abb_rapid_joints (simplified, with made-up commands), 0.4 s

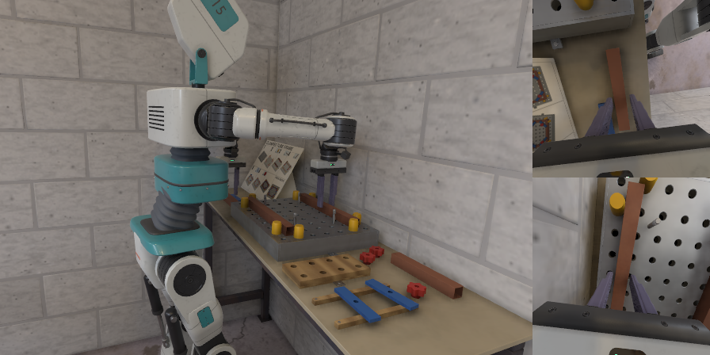R joints 87 31 -93 85 -93 85 -25, 515 -152 90, 0 0 -100, -98 18 0, 40. L joints 99 68 -117 129 80 -73 -38, 333 281 55, 0 0 -100, -99 17 0, 40. Torso joints 389. Base. Camera -353 -1058 424, 54 82 -19, 84 -54 3
T_ROB_R: MoveAbsJ [86.6,31.0,-93.1,85.4,-92.6,84.9,-25.3], v10, fine, tool0;
T_ROB_R: g_MoveTo 39.9;
T_ROB_L: MoveAbsJ [98.8,68.3,-117.5,129.2,80.2,-73.3,-38.2], v10, fine, tool0;
T_ROB_L: g_MoveTo 39.9;
Set_torso [388.7];
Set_base [0.0,0.0,0.0];

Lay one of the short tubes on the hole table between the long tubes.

T_ROB_R: MoveAbsJ [90.2,41.8,-90.6,92.8,-89.5,89.3,-29.3], v200, fine, tool0;
T_ROB_L: MoveAbsJ [93.5,66.1,-119.2,126.4,75.2,-68.7,-37.3], v100, fine, tool0;
